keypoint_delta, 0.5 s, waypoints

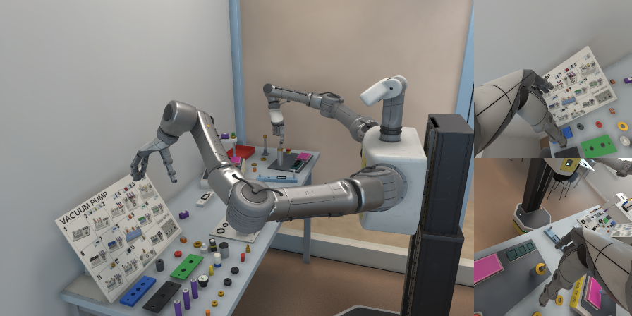R 196 631 1907, 3 99 16, 5 16 -99, 74, tips 9 -10 133, 16 113 134, 7 47 80, -11 44 71. L -275 471 1080, 0 100 0, 95 0 -31, 104, tips 9 10 133, 25 -112 135, 6 -113 135, -11 -113 131. Base. Camera 1583, -2 36 93, 100 5 0

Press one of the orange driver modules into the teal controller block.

R463500450521504475494496513t502512501i500483501m500500500r500500500 L500500500500500501500500501 B500500500
